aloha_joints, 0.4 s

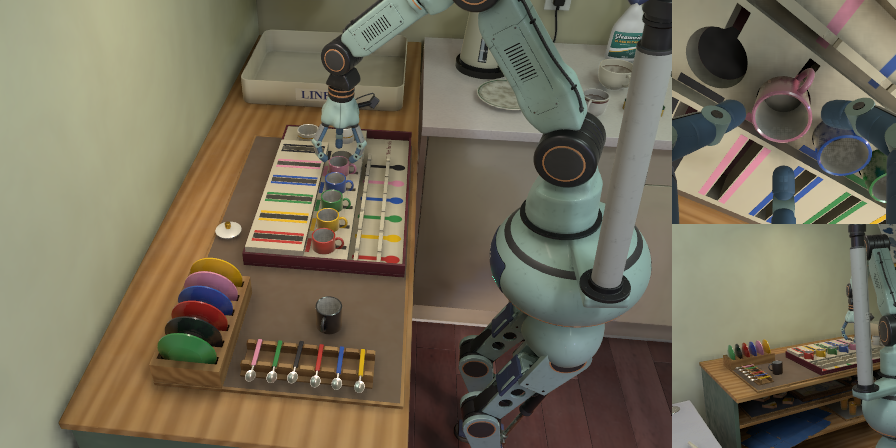R joints 20 25 103 3 45 -118, 464 -169 99, 4 0 -100, -9 100 -1, 60, tips 0 -38 146, 33 19 146, -33 18 146. Torso joints 304. Base. Camera 315 1126 940, 9 -77 -63, -99 -12 0
[0.352, 0.429, 1.796, 0.061, 0.789, -2.057, 0.42, 0.000, -0.038, 0.146, 0.033, 0.019, 0.146, -0.033, 0.018, 0.146, 0.304, 0.000, 0.000, 0.000]

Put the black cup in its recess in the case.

[0.206, 0.353, 1.870, 0.032, 0.793, -1.619, 0.43, 0.000, -0.039, 0.146, 0.033, 0.019, 0.146, -0.034, 0.019, 0.146, 0.304, 0.000, 0.000, 0.000]
